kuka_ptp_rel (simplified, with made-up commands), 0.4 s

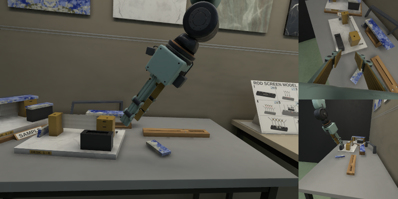R joints 41 43 133 -12 -30 2, 605 -462 989, 48 -28 -83, -52 -85 -1, 60. Torso joints 266. Camera 627 94 1151, -12 -97 -19, -99 11 7

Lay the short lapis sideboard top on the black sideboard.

PTP_REL {A1 -1.54, A2 2.03, A3 4.62, A4 17.18, A5 -7.00, A6 0.06}
